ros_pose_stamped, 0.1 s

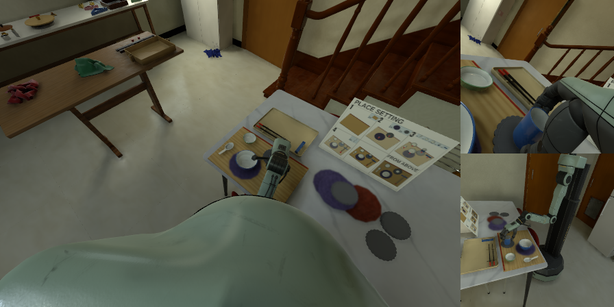R 634 -59 62, 30 -4 -95, 94 -12 30, 67, tips 19 13 149, 31 99 150, 8 99 149, -14 51 71. Base. Camera 97 21 810, 51 17 -84, 31 -95 0
pose: {position: {x: 0.6336, y: -0.0593, z: 0.0624}, orientation: {x: 0.742, y: 0.652, z: 0.103, w: 0.114}}
gripper: {position: 0.0669}
thumb: {thumb_x: 0.0195, thumb_y: 0.0126, thumb_z: 0.1486}
index: {index_x: 0.0308, index_y: 0.0988, index_z: 0.1500}
middle: {middle_x: 0.0080, middle_y: 0.0986, middle_z: 0.1494}
ring: {ring_x: -0.0137, ring_y: 0.0505, ring_z: 0.0708}
base: {forward: 0.0000, left: 0.0000, turn_left: 0.000}

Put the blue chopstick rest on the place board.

pose: {position: {x: 0.6345, y: -0.0596, z: 0.0856}, orientation: {x: 0.757, y: 0.634, z: 0.109, w: 0.113}}
gripper: {position: 0.0707}
thumb: {thumb_x: 0.0194, thumb_y: 0.0119, thumb_z: 0.1486}
index: {index_x: 0.0308, index_y: 0.1008, index_z: 0.1500}
middle: {middle_x: 0.0080, middle_y: 0.1008, middle_z: 0.1499}
ring: {ring_x: -0.0137, ring_y: 0.0497, ring_z: 0.0766}
